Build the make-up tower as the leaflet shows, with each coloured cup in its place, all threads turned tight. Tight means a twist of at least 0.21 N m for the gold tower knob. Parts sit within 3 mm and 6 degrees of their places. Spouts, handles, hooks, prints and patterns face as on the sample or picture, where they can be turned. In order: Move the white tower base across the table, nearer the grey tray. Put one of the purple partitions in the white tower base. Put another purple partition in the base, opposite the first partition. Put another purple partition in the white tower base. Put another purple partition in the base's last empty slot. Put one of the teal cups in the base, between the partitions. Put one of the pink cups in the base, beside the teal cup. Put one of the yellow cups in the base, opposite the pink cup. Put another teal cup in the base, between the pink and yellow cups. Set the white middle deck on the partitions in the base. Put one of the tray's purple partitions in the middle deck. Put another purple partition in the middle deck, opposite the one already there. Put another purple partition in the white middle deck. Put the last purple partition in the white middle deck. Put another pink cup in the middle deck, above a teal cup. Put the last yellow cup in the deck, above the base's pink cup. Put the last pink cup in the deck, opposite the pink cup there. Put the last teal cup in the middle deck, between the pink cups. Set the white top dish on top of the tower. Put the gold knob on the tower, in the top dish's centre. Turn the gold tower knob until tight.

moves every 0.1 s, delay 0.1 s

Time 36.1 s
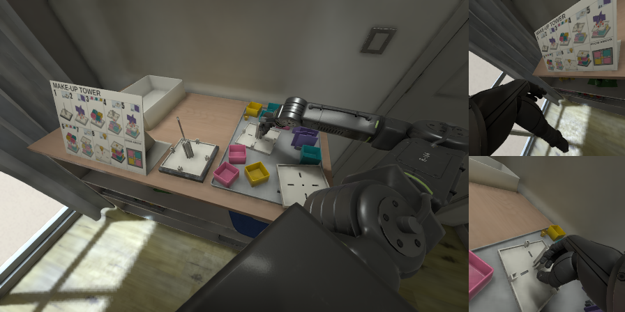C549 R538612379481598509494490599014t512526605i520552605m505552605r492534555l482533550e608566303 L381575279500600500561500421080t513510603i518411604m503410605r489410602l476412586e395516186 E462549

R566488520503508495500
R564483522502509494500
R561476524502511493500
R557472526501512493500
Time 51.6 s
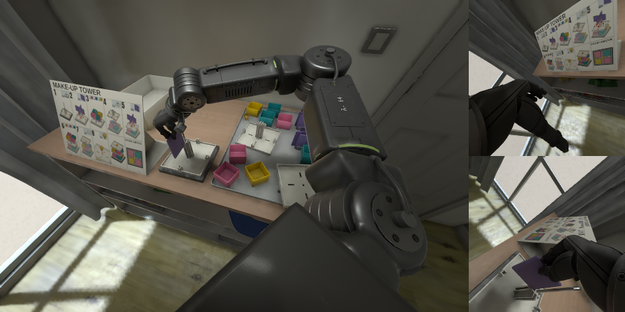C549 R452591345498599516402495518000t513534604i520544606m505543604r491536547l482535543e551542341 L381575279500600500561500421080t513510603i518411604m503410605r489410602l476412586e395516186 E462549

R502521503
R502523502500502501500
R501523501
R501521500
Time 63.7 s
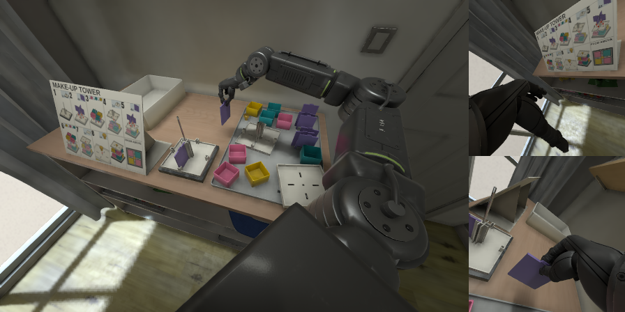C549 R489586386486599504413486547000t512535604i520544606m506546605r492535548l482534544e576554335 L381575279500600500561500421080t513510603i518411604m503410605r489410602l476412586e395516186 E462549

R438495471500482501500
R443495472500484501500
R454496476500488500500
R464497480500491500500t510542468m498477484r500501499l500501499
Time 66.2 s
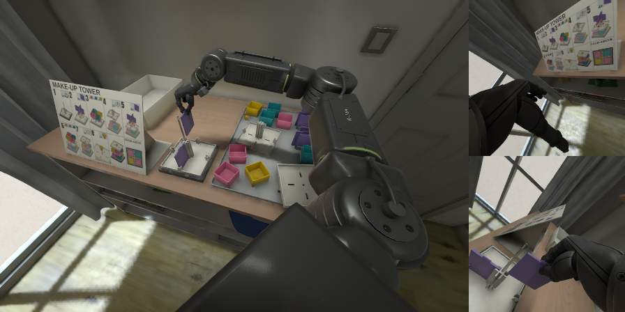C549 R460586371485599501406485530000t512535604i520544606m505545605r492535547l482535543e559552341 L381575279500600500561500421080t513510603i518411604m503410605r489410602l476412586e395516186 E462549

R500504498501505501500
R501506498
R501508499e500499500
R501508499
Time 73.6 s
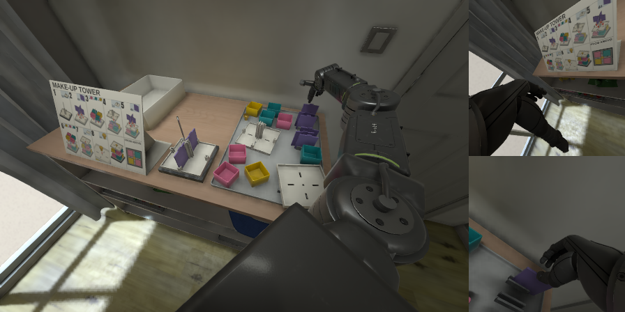C549 R599608433505599514537485592014t512526605i520553606m505553605r491534556l482533550e582559331 L381575279500600500561500421080t513510603i518411604m503410605r489410602l476412586e395516186 E462549

hold
hold
R499498498
R498498498
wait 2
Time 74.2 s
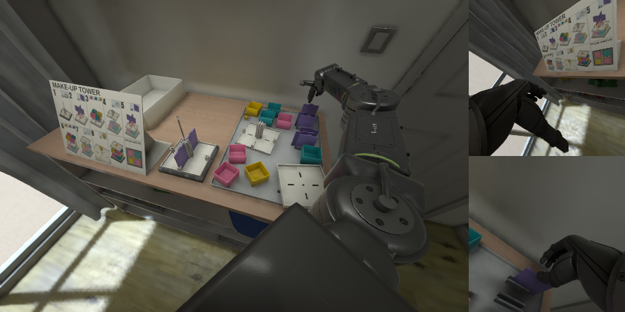C549 R598607433505599514537485592014t512526605i520553606m505553605r491534556l482533550e582559331 L381575279500600500561500421080t513510603i518411604m503410605r489410602l476412586e395516186 E462549

hold
hold
R500504499500498500500
R501509499500497500500
R501514499500496500500
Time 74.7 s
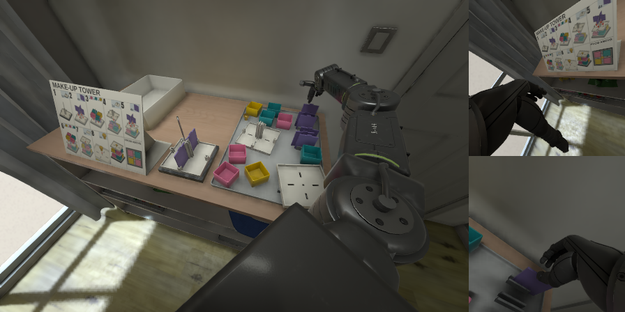C549 R598609433505599514535485592014t512526605i520553606m505553605r491534556l482533550e582560331 L381575279500600500561500421080t513510603i518411604m503410605r489410602l476412586e395516186 E462549

R501516498500496500500
R501516498500496500500
R501515498500496500500
hold
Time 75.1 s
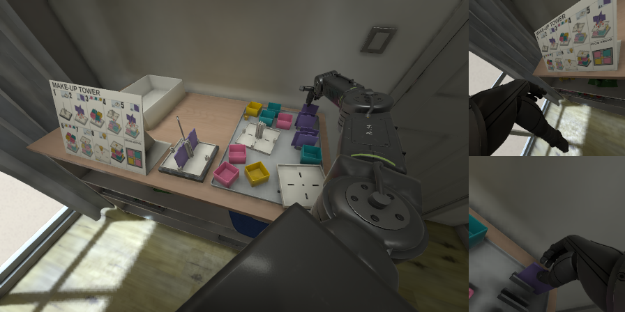C549 R599614433504599514531486594014t512526605i520553606m505553605r491534556l482533550e581562332 L381575279500600500561500421080t513510603i518411604m503410605r489410602l476412586e395516186 E462549

hold
R500501499
hold
hold
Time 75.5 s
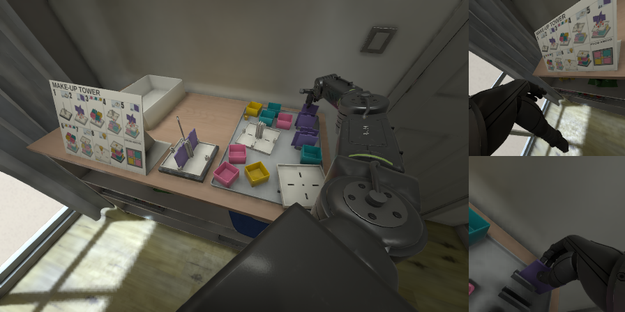C549 R599616434504599514530486594014t512526605i520553606m505553605r491534556l482533550e580563332 L381575279500600500561500421080t513510603i518411604m503410605r489410602l476412586e395516186 E462549

hold
Rt500505500i500494500m500495500
R499499498
R499500498t500505500i500493499m500495500
Rt500505500i500493499m500495500
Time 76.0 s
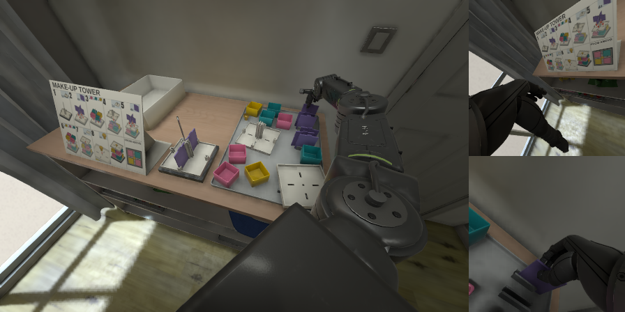C549 R599616434504599514530486594006t512530605i520548606m505549605r491534556l482533550e580563332 L381575279500600500561500421080t513510603i518411604m503410605r489410602l476412586e395516186 E462549

Rt500505500m500495500
R500497498t500501500i500499500m500495500
R500489498t501510496i499495498m500496498
R500479498t504528486i496487494m499489493r500500498l501500498
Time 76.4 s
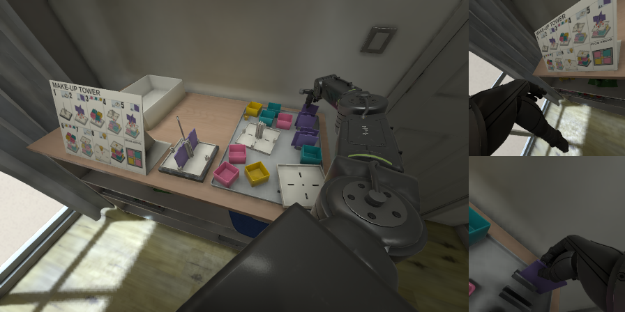C549 R599616434504599514530486594002t512531605i520545606m505545606r491534556l482533550e580563332 L381575279500600500561500421080t513510603i518411604m503410605r489410602l476412586e395516186 E462549

R498470498t507541472i495479489m498482487
R494465497500498500500t508542468i494477486m498480485r500500497
R478466496500493500500t508541469i496475485m497479485l501500498
R460469495500488500500t507540470m498479485r500500498
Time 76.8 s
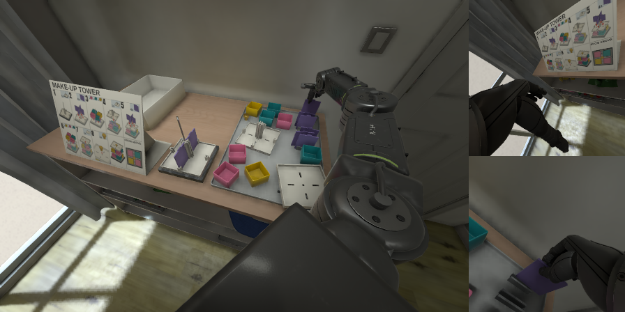C549 R597607433504599514529486595000t513535604i519545606m505545605r491533553l482533548e583559330 L381575279500600500561500421080t513510603i518411604m503410605r489410602l476412586e395516186 E462549

R445473493500484500500i494476485r500500498l501500498
R435476491500483500500i494476486r500500498l500500498
R431478488500483501500
R429479486500484501500r500500498l500500498
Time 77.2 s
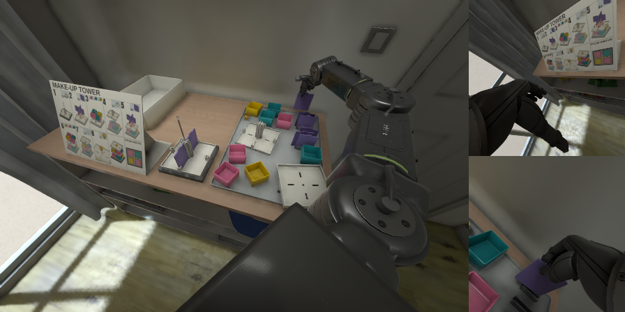C549 R580599432502599514513486598000t513535604i520544605m505545605r492533551l483533546e587557328 L381575279500600500561500421080t513510603i518411604m503410605r489410602l476412586e395516186 E462549

R429480485501485501500e499493501 Le500499501
R428481484501487501500
R428483482500488502500r500501498l500501499
R428484481500489502500
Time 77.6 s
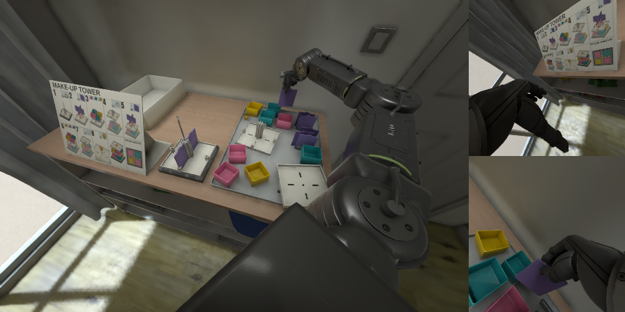C549 R557593428499599515497485599000t513535604i520544605m505545605r492533549l482533544e586555328 L381575279500600500561500421080t513510603i518411604m503410605r489410602l476412586e395515186 E462549

R428485481500490501500
R429485480500491501500
R429486479500492501500
R429487478500493501500e477492513
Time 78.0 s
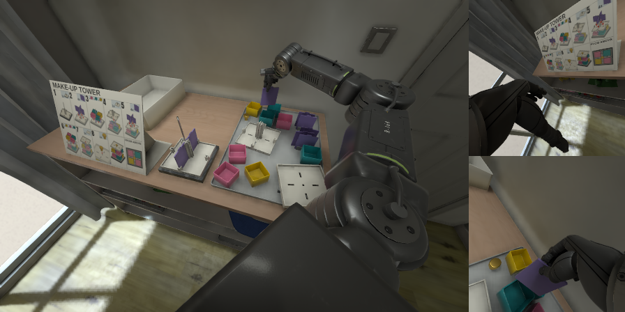C549 R534588422497599515487485598000t513535604i520544605m505545605r492534548l482534544e582554331 L381575279500600500561500421080t513510603i518411604m503410605r489410602l476412586e395515186 E462549

R429487477500494501500e474492514
R430488477500495501500e471490514
R430488476500496501500
R430489475500497501500
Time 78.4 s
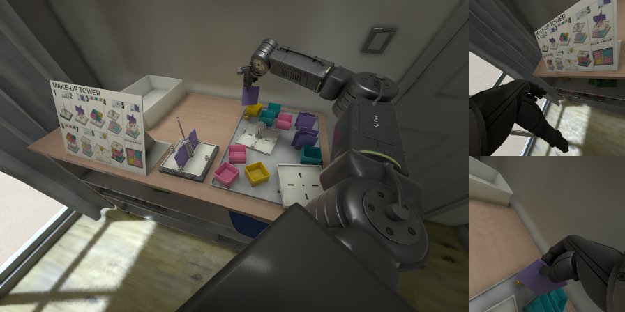C549 R511585415495599515481485597000t513535604i520544605m505545605r492534548l482534544e573551336 L381575279500600500561500421080t513510603i518411604m503410605r489410602l476412586e395516186 E462549

R430490474500498501500
R431491473
R432492471500500501500e454491512
R432493469500501501500e451490510
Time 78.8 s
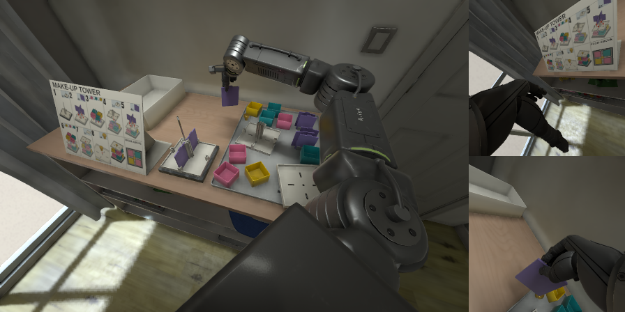C549 R489582407494599514479485597000t513535604i520544605m505545605r492534548l482534544e560549340 L381575279500600500561500421080t513510603i518411604m503410605r489410602l476412586e395515186 E462549

R433495468500502501500e450489507
R433496466500504501500e445486504
R435498463500506501500e441479500
R437499459500508501500e439471494
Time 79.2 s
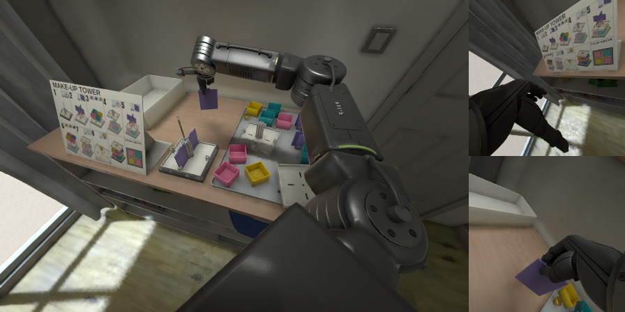C549 R467581397493599514482485597000t513535604i520544605m505545605r492534548l482534544e544544342 L381575279500600500561500421080t513510603i518411604m503410605r489410602l476412586e395515186 E462549

R442500454500512500500e437467488
R447502449500515500500e435465481
R457505445500518500500e438466476
R467507444500520500500t507540471i494476485r500501499l500501499e442466471
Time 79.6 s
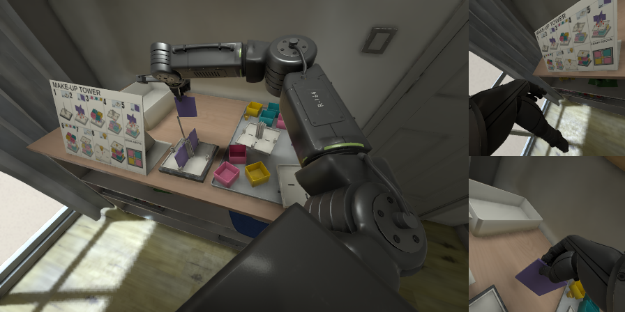C549 R448581383495599515495485599000t513535604i520544605m505545605r492534548l482534544e524533337 L381575279500600500561500421080t513510603i518411604m503410605r489410602l476412586e396515186 E462549

R479507450500519500500e451468469
R489506459500517500500e461471470
R497504469500513500500e472478476
R501502478500509500500e481484482
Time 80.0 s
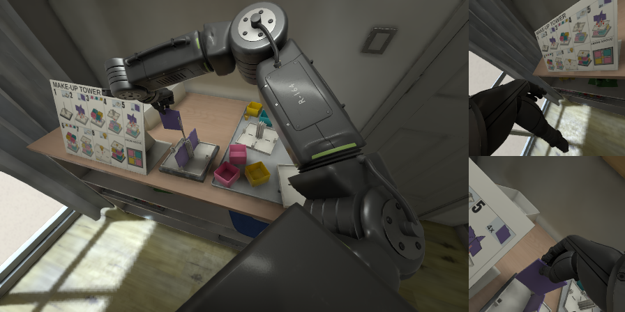C549 R440584367498599516515485598000t513535604i520544605m505545605r492535547l482535543e511523328 L381575279500600500561500421080t513510603i518411604m503410605r489410602l476412586e396515186 E462549

R502501487500506500500r500501500e489491489
hold
hold
hold
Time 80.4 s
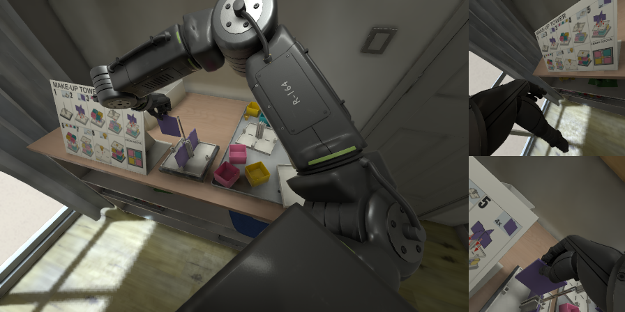C549 R440585363499599516522485596000t513535604i520544605m505545605r492536547l482535543e508521325 L381575279500600500561500421080t513510603i518411604m503410605r489410602l476412586e396515186 E462549

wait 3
R503500500
R504500501
hold
hold
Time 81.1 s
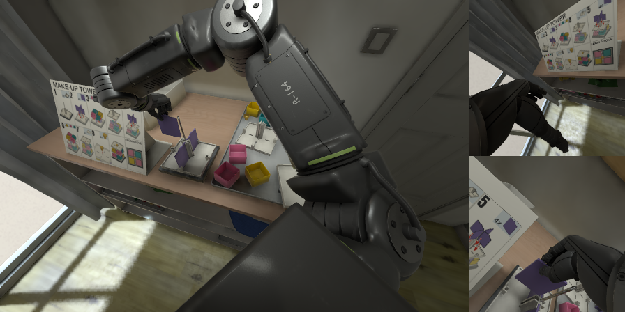C549 R441585363499599516522485596000t513535604i520544605m505545605r492536547l482535543e509521326 L381575279500600500561500421080t513510603i518411604m503410605r489410602l476412586e396515186 E462549

hold
Rt506540472
R501499499
R501500499500501499500
R501502499500502498500e490500494
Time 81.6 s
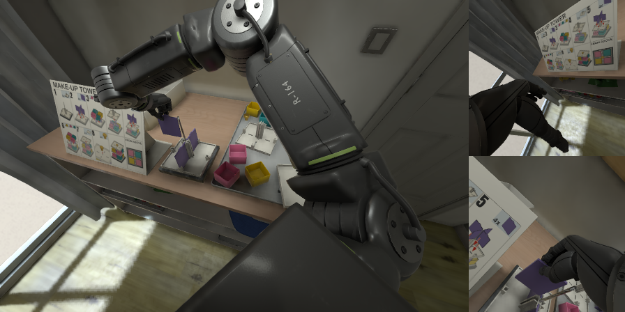C549 R441585363499599516522485596000t512534604i520544605m505545605r492536547l482535543e508521326 L381575279500600500561500421080t513510603i518411604m503410605r489410602l476412586e396515186 E462549

R500504499500504496500e484499489
R500504499501505495500e481498487
R500505498501505496500e481500488
R500506498e486502492
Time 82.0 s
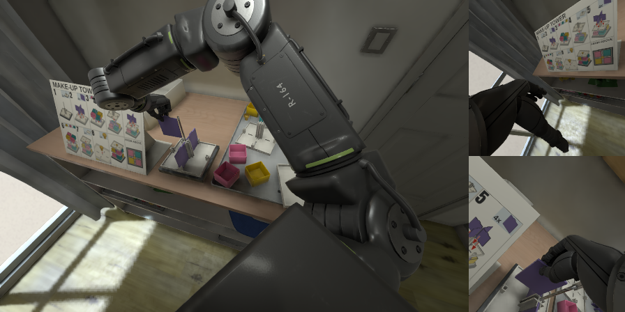C549 R441586363504599516525483595000t512534604i520544605m505545605r492536547l482535543e504520322 L381575279500600500561500421080t513510603i518411604m503410605r489410602l476412586e396515186 E462549

R501507499
R502507500
R502507500
R502507500
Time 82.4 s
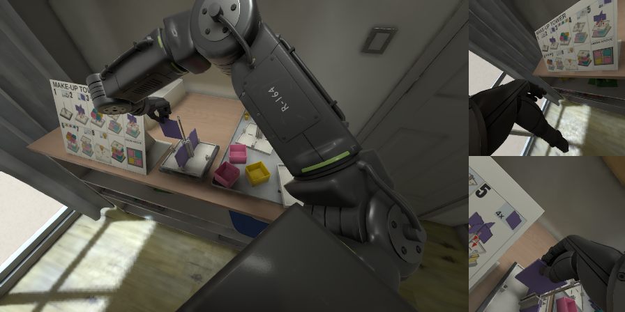C549 R441588363506598516527483595000t512534604i520544605m505545605r492536547l482535543e502520321 L381575279500600500561500421080t513510603i518411604m503410605r489410602l476412586e396515186 E462549

R501506500
hold
hold
R502500499
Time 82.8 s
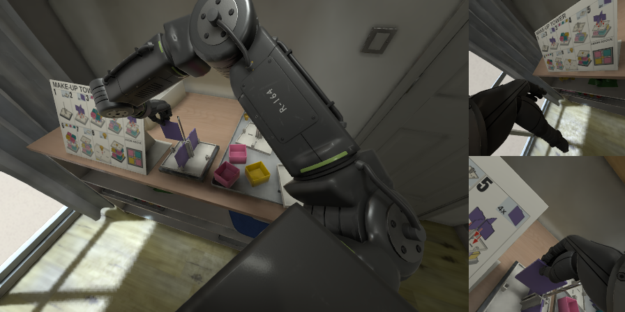C549 R441590363506598516527483595000t512534604i520544605m505545605r492536547l482535543e502521322 L381575279500600500561500421080t513510603i518411604m503410605r489410602l476412586e396515186 E462549

hold
hold
R503507500500501500500
R504515500499502500500
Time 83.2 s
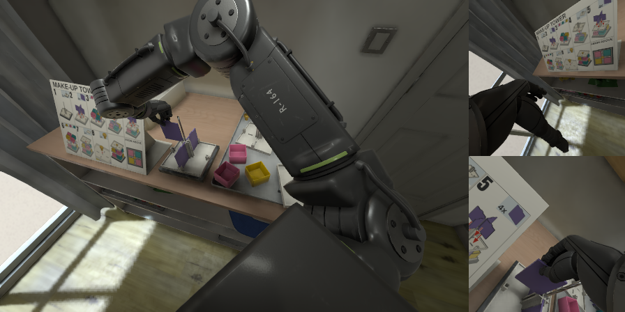C549 R441591363506598516527483595000t512534604i520544605m505545605r492536547l482535543e502522322 L381575279500600500561500421080t513510603i518411604m503410605r489410602l476412586e396515186 E462549

R505522500
R504524500499502500500
R503523500
R502521499
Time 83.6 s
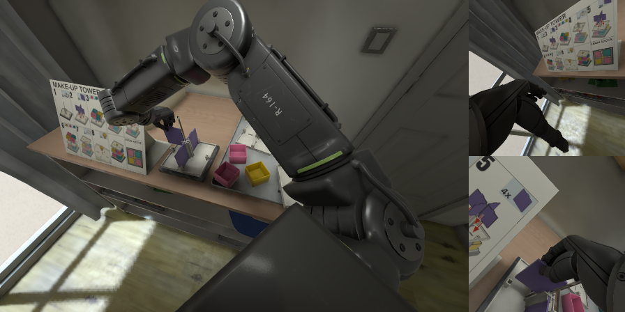C549 R442598363506599515529483594000t512534604i520544605m505545605r492536547l482535543e500525323 L381575279500600500561500421080t513510603i518411604m503410605r489410602l476412586e396515186 E462549

R502517499
R502513499e494507500
R502509500
R502507500
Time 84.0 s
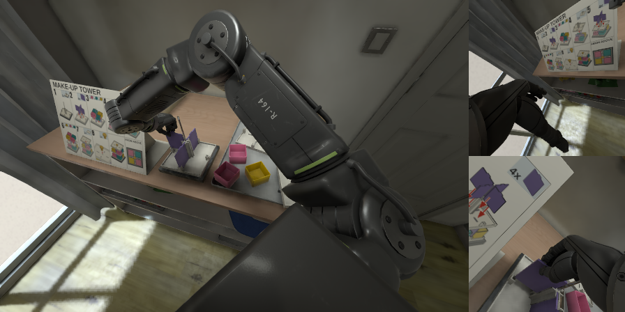C549 R442603363507599515529483594000t512534604i520544605m505545605r492536547l482535543e499528323 L381575279500600500561500421080t513510603i518411604m503410605r489410602l476412586e396515186 E462549

R501506500
R501506500
R501508500
R502511500
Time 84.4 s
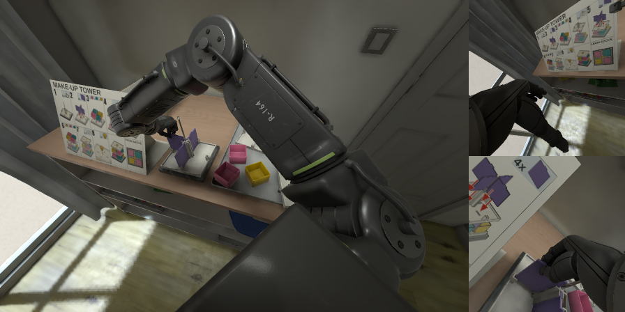C549 R442606363506599515529484594000t512534604i520544605m505545605r492536547l482535543e498529324 L381575279500600500561500421080t513510603i518411604m503410605r489410602l476412586e396515186 E462549

R502513500
R501512500
R501508500
hold
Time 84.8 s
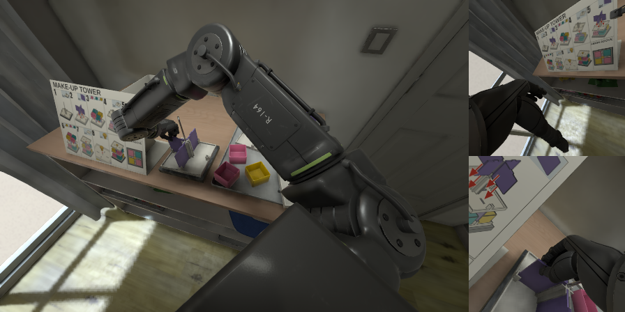C549 R442610363506599515529484594000t512534604i520544605m505545605r492536547l482535543e497532324 L381575279500600500561500421080t513510603i518411604m503410605r489410602l476412586e396515186 E462549

R502502499
hold
Rt507539473i494476485m498478484
hold
Rt503523489i497487494m499488493
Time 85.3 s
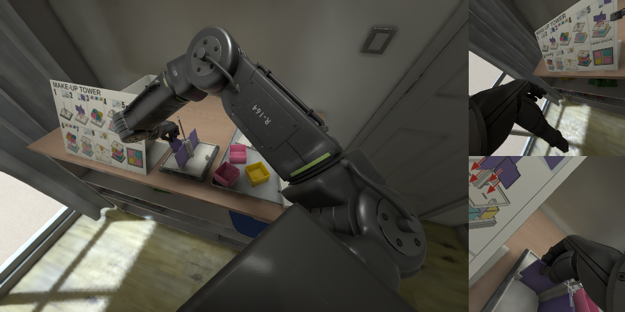C549 R442610363506599515529483594000t512534604i520544605m505544605r492536547l482535543e497532324 L381575279500600500561500421080t513510603i518411604m503410605r489410602l476412586e396515186 E462549

R501500500t499500500i500500501m499500500
Rt500499500i500501500m500501500
Rt500499500i500501500m500501500
R502499500t500499499i500504499m500502499
R502498500t500499500i500504499m500503500
